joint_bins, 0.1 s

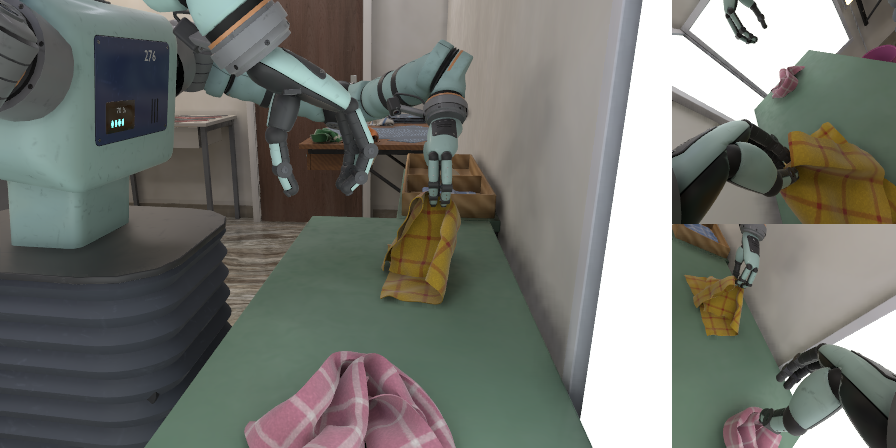R joints 64 99 -44 140 99 -68 62, 405 -237 203, 0 0 -100, 91 41 0, 35, tips 13 16 104, 18 63 105, 3 63 105. L joints 67 41 -43 89 116 -89 -9, 521 64 116, 0 0 -100, -5 100 0, 0, tips 13 -36 103, 18 -48 104, 3 -49 104. Torso joints 223. Base. Camera 489 -668 297, -15 95 -29, 99 15 -1

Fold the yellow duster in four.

128 128 128 128 128 128 128 111 128 128 128 128 128 128 128 128 128 132 130 128 129 131 126 133 0 128 128 128 128 128 128 128 128 128 128 128 128 128
